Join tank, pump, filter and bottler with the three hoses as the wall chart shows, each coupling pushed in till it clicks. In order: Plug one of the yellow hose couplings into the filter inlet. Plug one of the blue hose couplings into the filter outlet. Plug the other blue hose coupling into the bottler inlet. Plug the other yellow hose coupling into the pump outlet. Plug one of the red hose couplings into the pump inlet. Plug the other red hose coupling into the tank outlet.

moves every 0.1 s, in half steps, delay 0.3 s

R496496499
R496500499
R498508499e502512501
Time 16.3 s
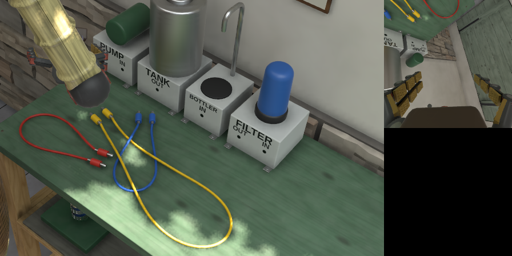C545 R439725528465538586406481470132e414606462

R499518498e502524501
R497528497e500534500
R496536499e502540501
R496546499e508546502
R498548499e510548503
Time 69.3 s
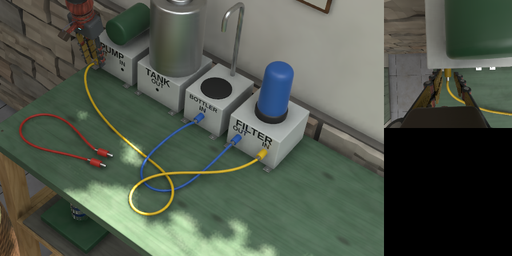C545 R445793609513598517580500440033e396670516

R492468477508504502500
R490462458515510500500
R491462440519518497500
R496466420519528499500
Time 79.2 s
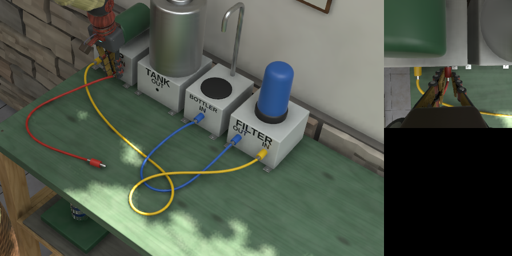C545 R461793595512598516581499441017e404669511

hold
R505494505
R500496500505500497515
R499496498
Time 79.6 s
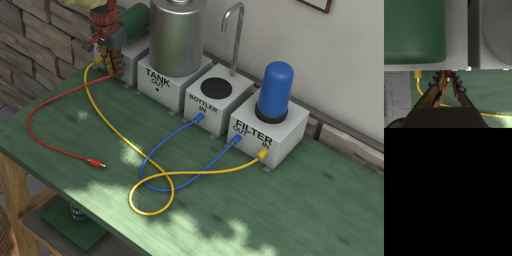C545 R462793596511598515581499441017e405670512

hold
hold
hold
hold
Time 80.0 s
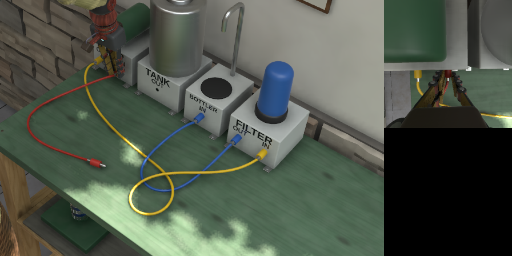C545 R462793596512598516581500441019e404669511

hold
hold
hold
R497492497
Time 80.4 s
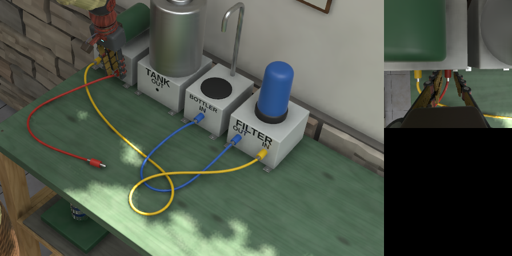C545 R462793596512598517581500441033e404669511

R495486495
R491476487502500499500
R487468478507504498500
R483464456514512495500
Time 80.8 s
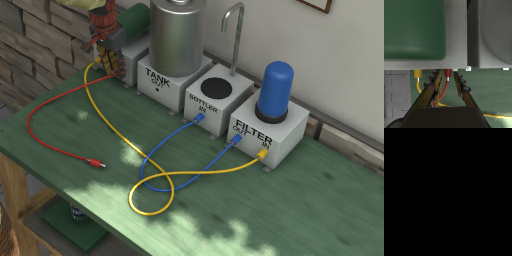C545 R462792596513598517581500441032e403668510

R480462437520522493500
R478466411519534497500
R480474395514544504500
R484486382510556509500
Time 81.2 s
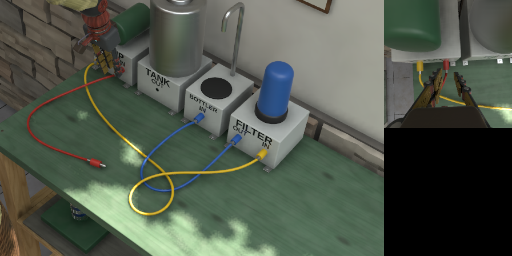C545 R459786590516596523577502437032e399663503

R486494372509564513500
R484504365510566515500
R487510364511568513500
R487520364509568513500
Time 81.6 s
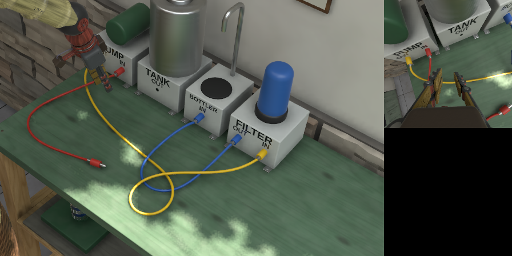C545 R456782567523594527550513414032e389654485

R489524369506566510500
R492532382498562508500
R494534399487556509500
R497530425472544513500
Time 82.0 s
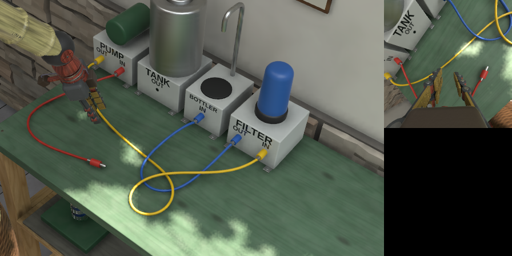C545 R453786535527594523497525403032e379650467

R501522449465534515500
R503512472470522511500
R502506486481510503500
hold
